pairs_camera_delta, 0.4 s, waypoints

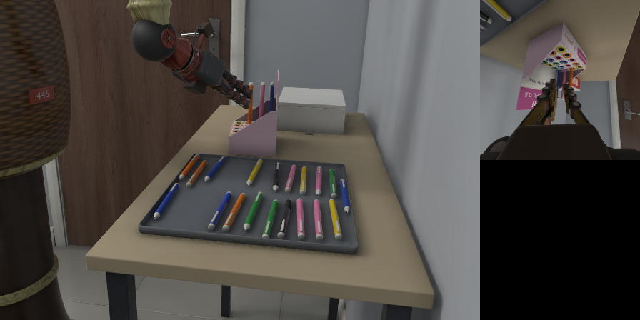R 0 -145 1052, 56 27 78, -79 -11 61, 14. Base. Camera 347, 2 -94 -34

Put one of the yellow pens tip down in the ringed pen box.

position x=+12 y=+32 z=-52 rotation rx=-21.4 ry=-13.2 rz=+9.7 | base forward=+0 left=+0 turn_left=+0.0
